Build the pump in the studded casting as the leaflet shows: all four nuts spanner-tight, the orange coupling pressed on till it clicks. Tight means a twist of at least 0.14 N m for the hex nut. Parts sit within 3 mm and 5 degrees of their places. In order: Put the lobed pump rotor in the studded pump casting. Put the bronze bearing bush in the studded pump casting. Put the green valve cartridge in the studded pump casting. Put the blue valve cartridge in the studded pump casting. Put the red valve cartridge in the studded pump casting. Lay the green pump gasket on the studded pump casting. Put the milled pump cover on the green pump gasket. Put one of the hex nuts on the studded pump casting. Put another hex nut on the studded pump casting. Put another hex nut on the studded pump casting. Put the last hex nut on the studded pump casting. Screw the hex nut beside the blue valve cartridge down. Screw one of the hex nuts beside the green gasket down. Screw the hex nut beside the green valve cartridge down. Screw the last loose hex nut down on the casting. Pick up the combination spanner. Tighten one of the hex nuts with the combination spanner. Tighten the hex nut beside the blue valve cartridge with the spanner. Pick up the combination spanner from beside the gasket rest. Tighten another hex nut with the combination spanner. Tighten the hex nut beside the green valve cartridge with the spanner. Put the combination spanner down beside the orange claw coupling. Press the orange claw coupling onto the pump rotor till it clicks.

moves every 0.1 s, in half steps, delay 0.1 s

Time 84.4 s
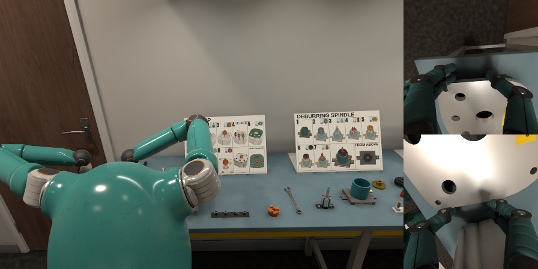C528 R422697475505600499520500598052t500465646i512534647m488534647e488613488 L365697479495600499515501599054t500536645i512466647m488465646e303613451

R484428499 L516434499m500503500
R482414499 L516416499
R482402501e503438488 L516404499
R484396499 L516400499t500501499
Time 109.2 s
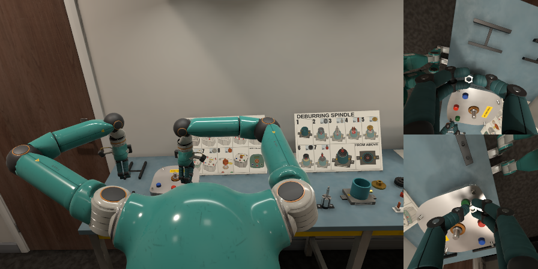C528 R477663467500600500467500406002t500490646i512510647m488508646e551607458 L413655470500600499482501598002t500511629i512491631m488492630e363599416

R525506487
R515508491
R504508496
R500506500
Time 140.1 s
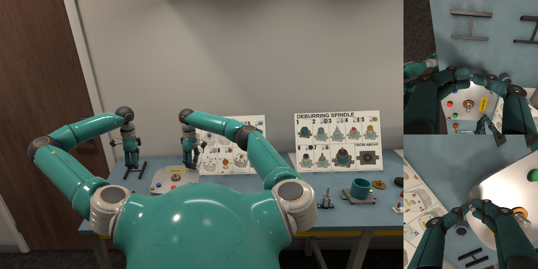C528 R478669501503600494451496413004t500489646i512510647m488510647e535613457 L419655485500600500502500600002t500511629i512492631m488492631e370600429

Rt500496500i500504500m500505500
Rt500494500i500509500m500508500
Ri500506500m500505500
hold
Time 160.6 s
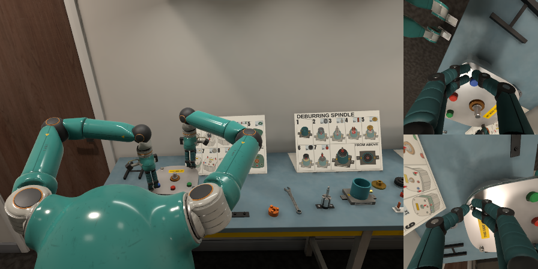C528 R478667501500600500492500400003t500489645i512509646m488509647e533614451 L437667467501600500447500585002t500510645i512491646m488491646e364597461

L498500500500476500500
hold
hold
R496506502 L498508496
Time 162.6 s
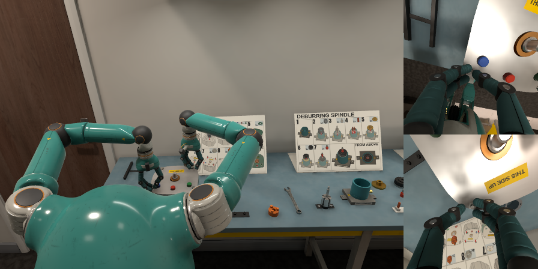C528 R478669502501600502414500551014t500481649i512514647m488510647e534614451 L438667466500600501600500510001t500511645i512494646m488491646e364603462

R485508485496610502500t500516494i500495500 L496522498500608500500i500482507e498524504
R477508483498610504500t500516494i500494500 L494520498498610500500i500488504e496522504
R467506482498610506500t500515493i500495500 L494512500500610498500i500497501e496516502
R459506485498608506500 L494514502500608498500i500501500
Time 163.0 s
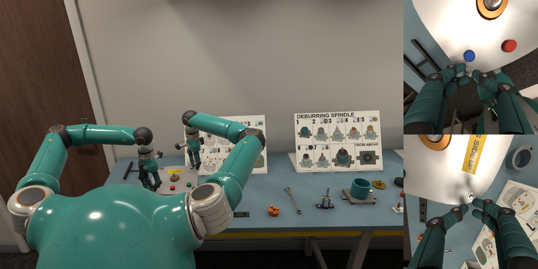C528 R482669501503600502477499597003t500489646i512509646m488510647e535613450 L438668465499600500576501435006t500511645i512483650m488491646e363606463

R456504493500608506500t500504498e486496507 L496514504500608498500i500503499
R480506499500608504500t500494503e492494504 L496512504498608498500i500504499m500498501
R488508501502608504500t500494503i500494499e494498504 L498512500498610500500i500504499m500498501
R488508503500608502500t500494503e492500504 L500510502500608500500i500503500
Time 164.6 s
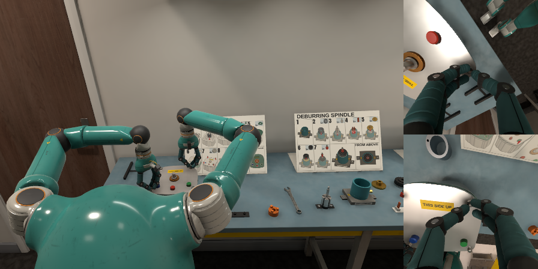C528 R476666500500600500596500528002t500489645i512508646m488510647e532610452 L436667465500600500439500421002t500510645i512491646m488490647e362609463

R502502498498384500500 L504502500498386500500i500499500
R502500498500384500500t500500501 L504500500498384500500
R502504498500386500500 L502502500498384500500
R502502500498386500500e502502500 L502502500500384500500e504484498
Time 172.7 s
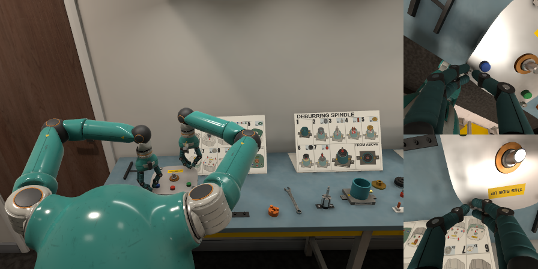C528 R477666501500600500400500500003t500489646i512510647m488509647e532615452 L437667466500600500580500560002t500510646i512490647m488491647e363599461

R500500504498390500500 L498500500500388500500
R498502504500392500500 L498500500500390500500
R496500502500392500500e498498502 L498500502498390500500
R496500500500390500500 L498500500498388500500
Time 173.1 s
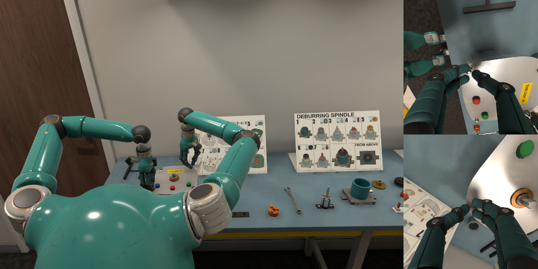C528 R476667502500600500432500427003t500489646i512510647m488509647e532615452 L437667466500600500509500600002t500510646i512490647m488491647e364594460

R498500502500390500500 L496500500500388500500e502476492
R498500500500390500500 L496500498500388500500
R498500500500390498500 L498500498498390500500
R496502500498392498500 L498506500498426500500
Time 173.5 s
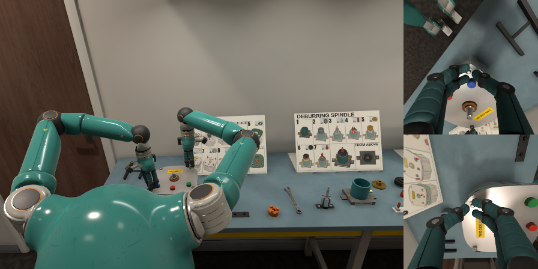C528 R476666502500600500508500400003t500489646i512510647m488509647e532615452 L436667466500600500431500572003t500510646i512490647m488491647e364590458

R496500500498394500500e498498500 L500512500
R500506500500428500500 L500514500500496500500
R500510500500472500500 L500512500500502500500
R500514498 L500510500500536500500
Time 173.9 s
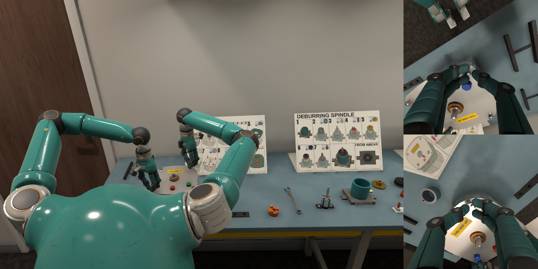C528 R475667502500600500565500424003t500489646i512510647m488509647e531616453 L436669466500600500417500555002t500510646i512490646m488491646e365589458

R500512500500504500500 L502508502500580500500
R502510502502538500500 L502508502500604500500i500501500e500518506
R502506502502582500500i500499500 L502508500500610500500
R504506500500606500500 L502508500502612500500
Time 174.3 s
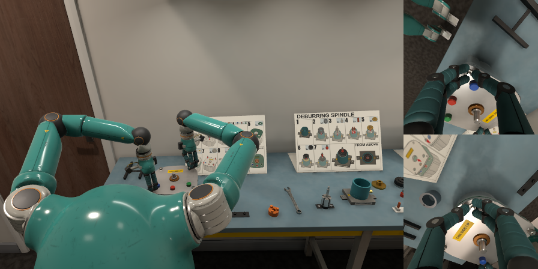C528 R475669502500600501549501413003t500489646i512510647m488510647e531617452 L436669466500600500461500592002t500510645i512490646m488491646e365592459

R504506500500612500500e502500500 L502508500500610500500t500501501m500499501
R504506500500614500500 L502508500500610500500
R504506500500614500500i500501500 L502508498500612500500
R504506500500614500500 L502508498500612500500m500498501e502518506
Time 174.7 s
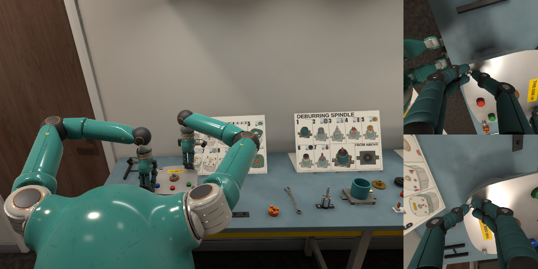C528 R476669502500600500469500405003t500489645i512509647m488510647e532617452 L437669466500600500540500591002t500510645i512490646m488491647e364596460

R502504498500614500500e504496498 L500508498500610500500t500502501e502512504
R502504498500614500500 L500508498500612500500
R502504498500614500500i500502500 L500508498500610500500
R502504498500614500500 L498508496500610500500
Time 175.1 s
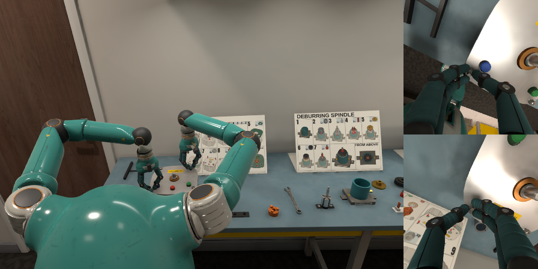C528 R476669501500600500408500460003t500489646i512509646m488510646e532616452 L438669466501600500595499533002t500510645i512490647m488491647e364599461

R500504498500612500500t500502499e502496498 L498508496502610500500
R498504498500612500500 L498508498502610502500
R496504496500610500500t500506498 L498508498500610502500e502512502
R494498498500578502500t500509497i500499500m500499500 L496508498500612500500e498512502
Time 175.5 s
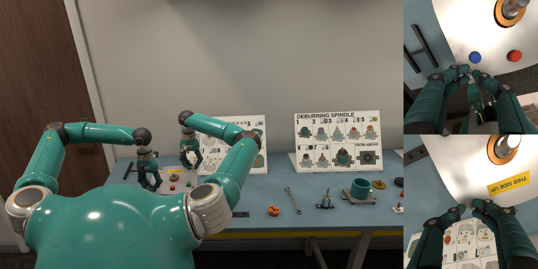C528 R477669501501600500409500541014t500480648i512512647m488510647e533616452 L438669465500600501589500454002t500511645i512490647m488491647e363602462

R492492500500534502500t500518494i500493498m500495498 L496508498500610500500m500497500e496512502
R490482499t500525490i500487495m500491496 L496502500500574500500
R490470499t500529488i500484494m500489495 L496494500500530500500
R488468499 L496484500t500501500m500498501
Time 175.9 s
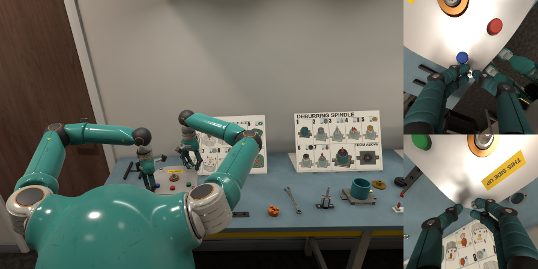C528 R478668501501600500419501559014t500479648i512515648m488504644e533616452 L437669465500600500545500410004t500511646i512491647m488489646e363604462

Rt500513494i500491497m500497499 L498476500m500500501
Rt500493503i500505503m500507503 L502484500t500499499m500502500
hold
Rt500494503 Lt500499500
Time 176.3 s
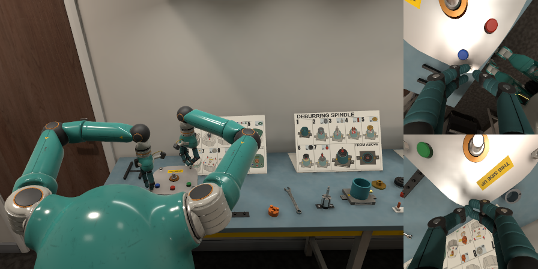C528 R476664501500600500421500561000t500494643i512506645m488505645e532614452 L437665465500600500543500410004t500511646i512491647m488489647e362602461

hold
Rt500496501i500504501m500504501 L498500500t500503500i500497500m500498500
R508494492500480500500t500493500i500507500m500507500 L496492508500478500500t500506500i500493500m500494500
R519486481500452500500t500494500i500507500m500507500 L489484517500448500500
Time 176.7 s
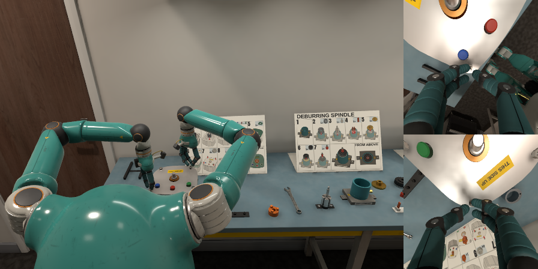C528 R476664500500600500420500560005t500488646i512510647m488510646e532614452 L437665465500600500545500411005t500512646i512490647m488489647e362602461

R528486470500428500500m500505500 L484484527500420500500
R532492464498408500500 L480492531498400500500
R532496462498398500500e540494474 L478496535498392500500e486484493
R532498462498396500500 L478496537500390502500e490482493
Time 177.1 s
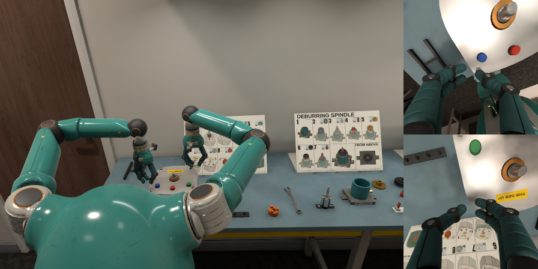C528 R483662494500600500400500506015t500483645i512516646m488516646e539613448 L433662471501600500589499455015t500517646i512484647m488484647e360599460

R528498460498396500500 L480496537500388502500e492484494
R521500455498398500500 L484500535500388500500e494490496
R511500453500398500500 L488498539500390500500e498488496
R501504450500398498500 L492502540500390500500e504490498
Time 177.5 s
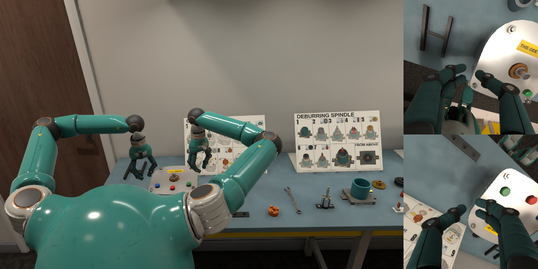C528 R488661484500600500425500434016t500483646i512516646m488516646e548612442 L429662479500600500593500537015t500517646i512484647m488484647e358596459

R489500453498396500500 L500498540500390500500e512492501
R479502455498396500500 L506500540500390500500e520494503
R473504456498398500500 L512502539500390500500e528492504
R470504458498400500500 L518502535500390500500e534490504
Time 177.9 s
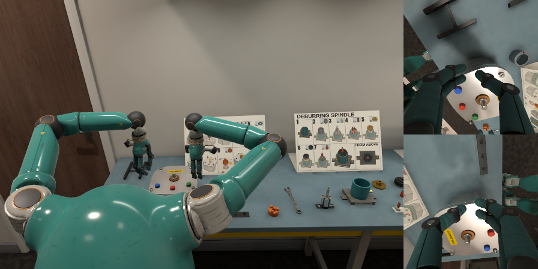C528 R485662474500600500494500400016t500483646i512516647m488516646e551613439 L429661488500600500535500594015t500517646i512484647m488484647e360594459

R474502464500414500500 L522502533500390500500e538490504
R478502469500436500500 L526504532500388500500
R485500479500464500500 L528502530500390500500
R491502489500486500500 L528502532500390500500
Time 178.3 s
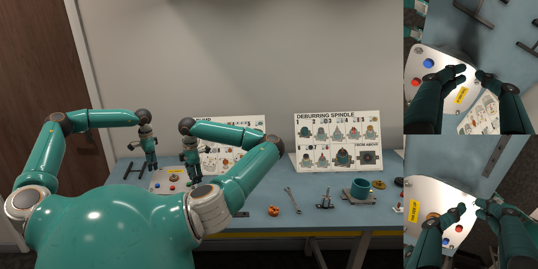C528 R480662466500600500549500413016t500483645i512516647m488516646e550614440 L434662495500600500453500588015t500517646i512484647m488484647e368592460

R496502496 L526502530500400500500
L524502528500416500500
L517502519500448500500
L509500511500480498500
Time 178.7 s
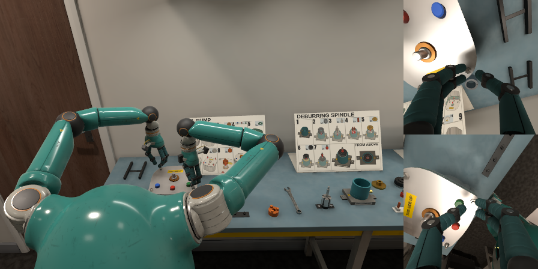C528 R479662465500600501552500414016t500483645i512516647m488516646e549615441 L440662501500600500408500539015t500517646i512484647m488484647e378592461

L504500504
hold
hold
R502506498498490500500t500503500i500498500m500498500 L500506502500506502500t500497500i500503500m500503500
R502510496498478500500t500505500i500495500m500495500 L500514502500512502500t500495500i500505500m500506500
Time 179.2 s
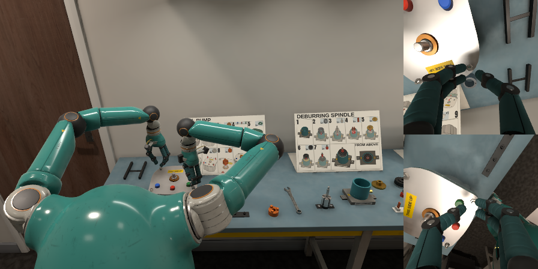C528 R479662465500600500551500414016t500483645i512516647m488516646e549615441 L441662502500600500406500535015t500517646i512484647m488484647e379593461

R500512498500474500500t500505500 L500516502500514500500t500495500i500505500
R500514498500474500500t500504500i500495500m500495500 L500514502502516500500t500499500i500501500m500501500
R500514498500474500500t500507497i500495498m500495498 L500512500502516500500t500493497i500506498m500506498
R500514500500478500500t500501500i500498500m500498500 L500514500500514500500t500498500i500502500m500502500
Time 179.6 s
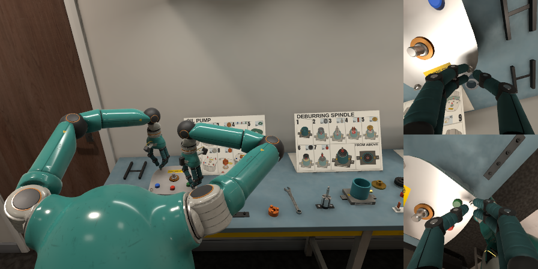C528 R480665465500600500566500425006t500488645i512511647m488511646e550616441 L440665503500600500410500544006t500512646i512488647m488489647e380595461

R500514500500486500500t500506497i500495498m500495498 L500514500t500494498i500504498m500505498
R500514500t500498501i500502501m500502501 L500514500t500491496i500507497m500508497
R500512500t500498501i500501501m500501501 L500512500t500502501i500500501m500499501
R500512500500508500500 L500514500500508500500
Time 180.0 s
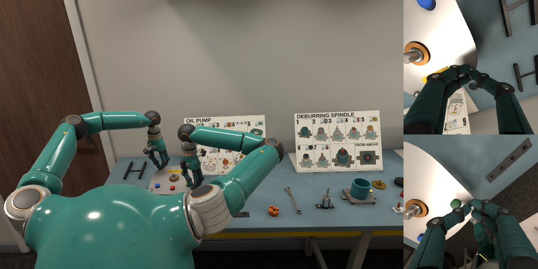C528 R479668465500600500574500433000t500493644i512508645m488508645e550618441 L441668503500600500413500550000t500507644i512492645m488493645e380596462

R502512500500548500500t500497502m500501501 L500514502500546500500t500506503i500498502m500495502
R502508502500590500500t500499501 L502514502500588502500t500504502
R504506502500610500500 L502508502500606502500t500501501
R504506502500614500500e502492498 L502508502500612500500t500499500
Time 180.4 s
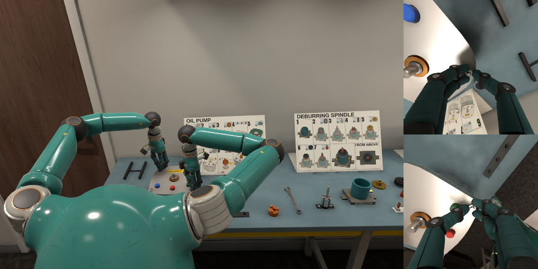C528 R479669465500600500547500412003t500489645i512509647m488510647e550619440 L441669503500600500435500576004t500512646i512490646m488491647e380598462

R504506502500614500500 L500508502500612500500t500498499
R504508500498616500500 L500508502502612500500m500499500
R504506498498616500500t500501500 L502508500502612502500
R504506498498616500500 L502508498500612502500t500496498i500501500m500501500e502508502
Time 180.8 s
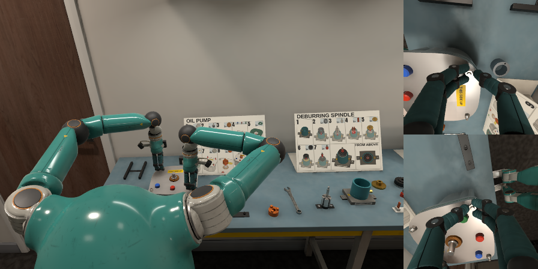C528 R480669465499600500465500406004t500489646i512509647m488510647e550617440 L441669503500600500512500599007t500514647i512490647m488490647e379602463

R502506498500614500500e502492498 L506508496500614500500t500494498m500502500e502508502
R502506498500614500500 L512508493498614498500t500492497i500502499m500503499
R502506498500616500500 L519508485498616498500t500488496i500506498m500506498
R502506496500614500500 L521508477496618500500t500485494i500508497m500509497
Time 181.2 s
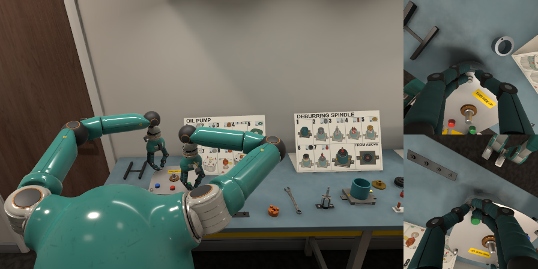C528 R480669465500600500406500465003t500489646i512510647m488510647e551616439 L439669505499600502580500560009t500516647i512491647m488488646e378603464

R500506496500616500500 L520506469494620500500t500486493i500508496
R500506496502616500500e500494500 L516504471496618500500t500492496i500505498
R500504498502616500500 L507506482498616500500t500499500i500501500m500506499
R498506498500614500500 L501510484496612502500t500502502i500497502m500505499
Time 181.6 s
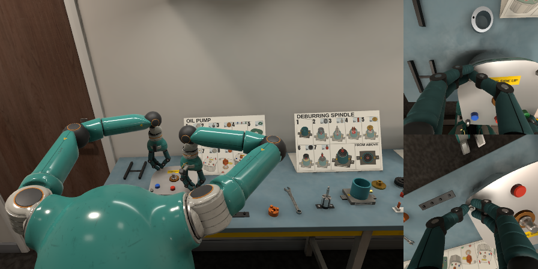C528 R481669464500600500412500548004t500488646i512509646m488509646e551615439 L442669504500600502598500478000t500504642i512498644m488488647e378606464

R498506498500614500500 L497510488498612502500t500501501i500497501m500506498
R498506498500614500500t500502499i500502501e500494500 L495510490498612502500t500501501i500497501m500505498
R498506498500614500500 L491510491498610502500t500506503i500495502m500502500
R496506500500616500500t500503499i500503501 L486510495500612504500t500505502i500496501m500503499e494504500
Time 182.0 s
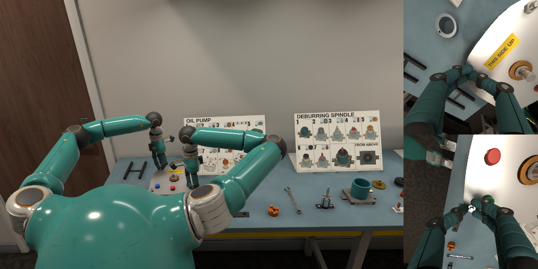C528 R480669463500600500477500597004t500488646i512508646m488509646e551614439 L443669502501600501549501413000t500505643i512496645m488487647e378608464

R496506502500614500500t500504498 L486510499500612504500t500503502i500498501m500505499
R496506504500614500500t500506498 L486512501500610502500t500501501i500501500m500505498
R498506506500616500500t500509497 L488512505500610502500t500497499i500503499m500505498
R497506510500618500500t500511496i500497499m500497499 L489510509500604502500
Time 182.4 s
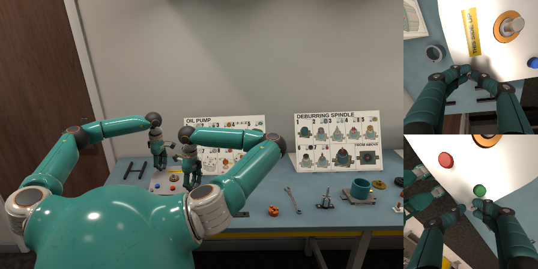C528 R480669463500600499558500582013t500481648i512512647m488511647e550612439 L442669501500600501468501405001t500509644i512492646m488487647e377609464

R497508514502620500500t500517494i500490498m500495498e498492502 L493502510500566502500m500504499
R493506522504612500500t500522491i500484495m500491496 L496496508498516500500m500506498
R492500526504572500500t500520491i500483494m500489495 L500492506498456498500
R498490508502520502500t500511495i500488496m500493497 L502490504500408500500t500499500m500503499
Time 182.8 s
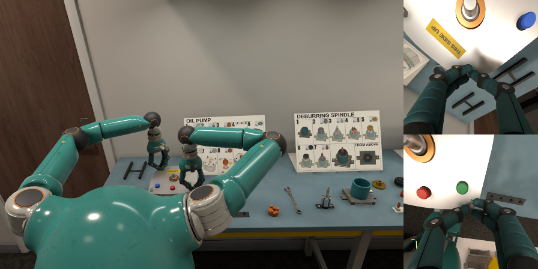C528 R480669463501600499599500512000t500492644i512511646m488506645e550611440 L441668501500600500428500431000t500507643i512495645m488490646e376610464

R502486500502458502500t500501500i500495499m500501501 L504492502502386502500t500499500i500499500
R502488496500408500500t500496503i500501501m500505503 L504496500500382500500t500504502i500495501m500498501e506486498
R502496498498388500500t500492504i500505502m500508504 L504500500500384498500t500504502
R502500498500386500500 L500502502500384500500i500496501
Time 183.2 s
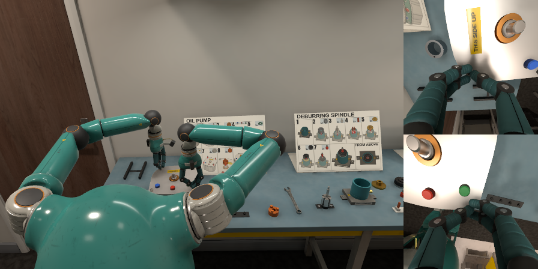C528 R479667464500600500594500535000t500497642i512505645m488502644e550611440 L441667501500600500496500400000t500507644i512494645m488492645e377607464

R502500498500384500500t500494502 L502502502498384500500
R502500498500384500500e500502500 L504502500500384500500
R502502500498384500500m500501500 L504502502500384500500
R502502500498384500500 L502500502500384500500
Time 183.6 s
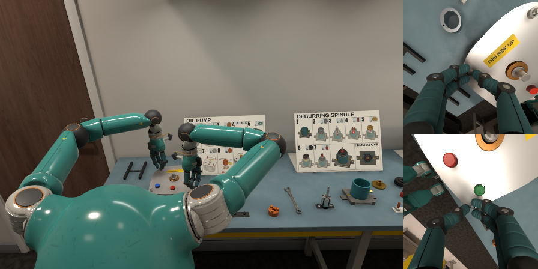C528 R480667464500600500534500594002t500490645i512509646m488509647e550612439 L442667502500600500574501433002t500510645i512490646m488491646e378605464

R502500500500384500500 L500500502500384500500e504484496
R504500500500384500500 L500502502500384500500
R504502500500384500500 L498500504500384500500
R502502502498386500500 L498502504498386498500
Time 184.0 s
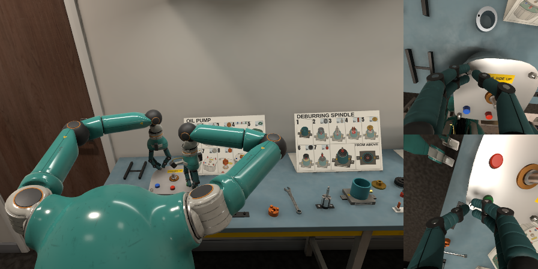C528 R480666464500600500449500586003t500489645i512509647m488509647e551614439 L442667502499600501599501514002t500510645i512490646m488491646e379603463

R500502502498384500500e498504502 L498500504500384498500
R500502502500384500500 L498502502500384500500
R502500502500384500500 L498502500500384500500
R502502502498384500500 L498502500498386500500
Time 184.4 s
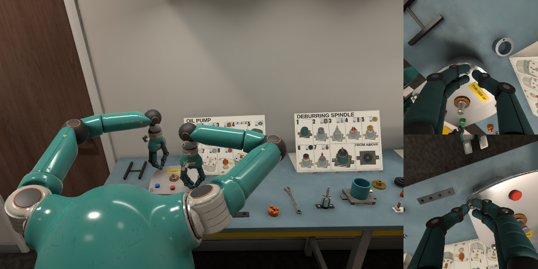C528 R481667464500600500401500516003t500489645i512509647m488509647e551615439 L441667503500600501553500585002t500510645i512490646m488491646e379601463

R498500504500386500500 L498500502498386500500
R498500504500384500500 L498500500500384500500e504480494
R498500502500384500500 L498500498500384500500
R498502502500384500500 L498500498500384500500
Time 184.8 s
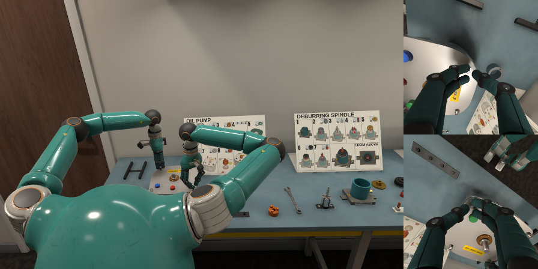C528 R481667465500600500424500435003t500489645i512509647m488509647e550617440 L441667503500600500469500595002t500510645i512490646m488491646e380598462

R498502502500384500500e498502504 L496502498498384500500
R498500502500394500500 L498500498500394500500
R498500500500434500500 L498500500500434500500
R498500500500476500500 L500498500500476500500
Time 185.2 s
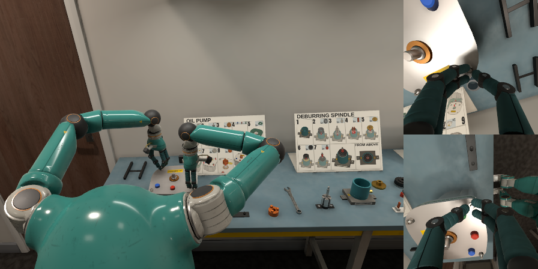C528 R480667465500600500498500400003t500489645i512509647m488509647e550618440 L440667503499600500408499540002t500510645i512490646m488491646e380595461

hold
R500500500
R500500500500492500500
R500500500500452500500
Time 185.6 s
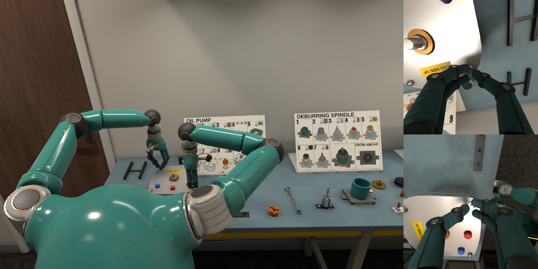C528 R480667465500600500509500400003t500489645i512509647m488509647e550618441 L440667503499600500404499529002t500510645i512490646m488491646e380594461

R498500498498418500500
R498500498500436500500
R500500500500476500500
hold
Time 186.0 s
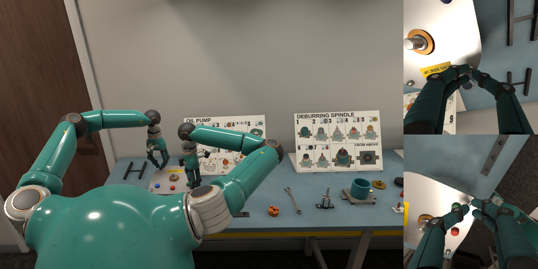C528 R480667465500600500549500413003t500489645i512509647m488509647e550619441 L440667503499600500405499530002t500510645i512490646m488491646e380594461

R500502500
hold
hold
R500506502 L498506498
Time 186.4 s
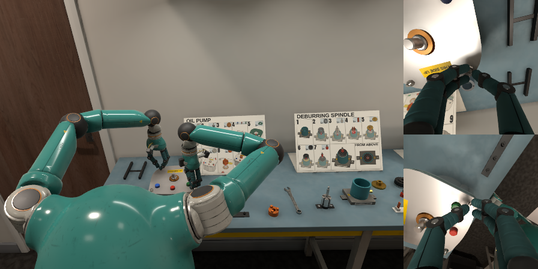C528 R480667465500600500550500414003t500489645i512509647m488509647e549619441 L440667503499600500405499530002t500510645i512490646m488491646e380594461

R500512502 L496512498
R500514502 L498514498
R500512500500506500500 L500512500500506500500
R502510500500544500500 L500510502500544500500i500500501
